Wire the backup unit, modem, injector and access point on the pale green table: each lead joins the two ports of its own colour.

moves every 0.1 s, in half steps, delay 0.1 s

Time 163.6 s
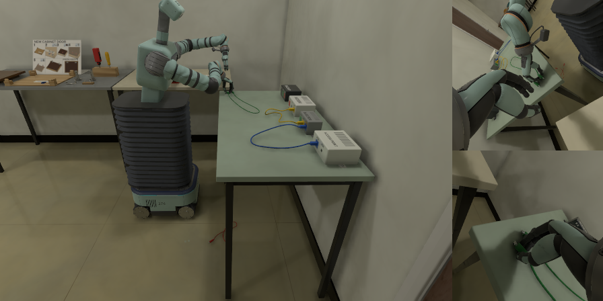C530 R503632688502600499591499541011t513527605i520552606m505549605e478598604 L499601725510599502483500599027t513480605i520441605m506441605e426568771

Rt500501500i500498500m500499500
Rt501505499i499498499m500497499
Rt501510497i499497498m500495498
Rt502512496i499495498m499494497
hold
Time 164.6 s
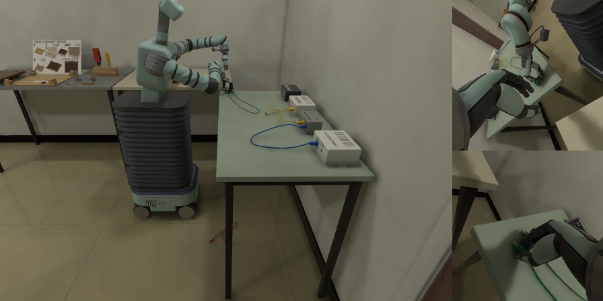C530 R502633688501600499591500541008t512528604i520549605m505548605e477598604 L499601725510599502484500599027t513480605i520441605m506441605e426568771

R498464494 L507506474516528501500t500497500i500501500
R497450488500498498500e514478495 L508508460524540503500m500501500
R496452470500492500500 L511510451528548500500t500495499i500502500m500502499
R495462450500486500500 L513514449526552499500t500501500i500500501m499500500
R496470430502480500500 L513514447520554499500t500497499i500501500m500502500
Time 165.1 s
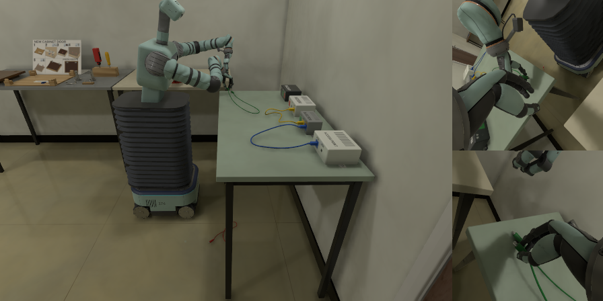C530 R502623683501600499590500544008t513528604i520549605m505548605e480595601 L502604716512598518519480596020t513476604i520443605m505444605e441570767

R493474416502476502500 L511514449516554497500t500502500i500501500m500500501
R493476408500476502500 L511516451510554497500t500498500m500501500
R493476408500476502500 L513516451504554502500t500495499i499503499m500502499
R493476414500476502500 L513514453498554506500t500501501i500501500m500501500
R494480422498478502500 L514516455495552510500m500499500
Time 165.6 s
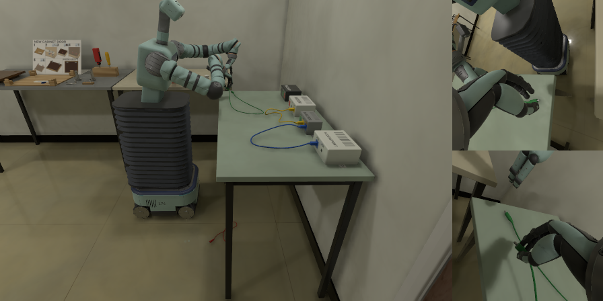C530 R501617660501600501578499563008t513528604i520549605m505548605e483597577 L507609703522596518564472572016t513473604i520445605m505445605e459576756

R495486442498484502500 L514522457493550512500t500504501m500499501
R496490464500490500500 L514528461491544517500
R497492482500494500500 L510536471493532516500
L505540482495520514500
Rt500511497m500495498 L500532492496510508500e511512481
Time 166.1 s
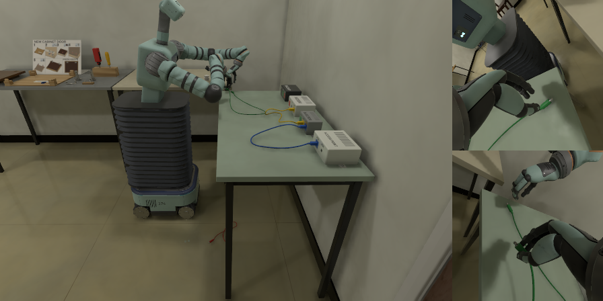C530 R500614649501600501570499571008t513528604i520549605m505548605e482596563 L510618692512599504590487542020t513477605i520444605m505444606e471580744

L498518498498504504500
L498506500
R498498498
hold
hold
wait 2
